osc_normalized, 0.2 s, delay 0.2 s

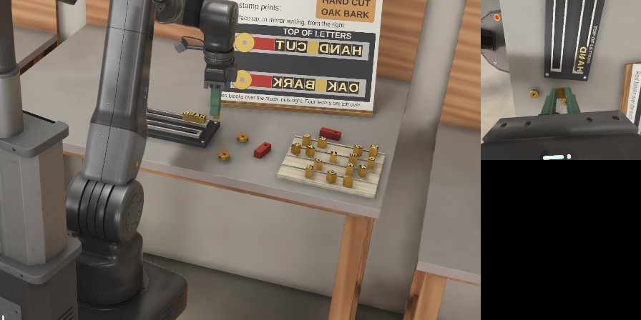R 542 41 936, -1 -1 -100, 92 39 -1, 17. Camera -920 -749 1800, 77 38 -52, 48 -88 7

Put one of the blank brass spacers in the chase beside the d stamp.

[0.031, 0.237, -0.031, 0.003, 0.005, -0.091, 0.80]
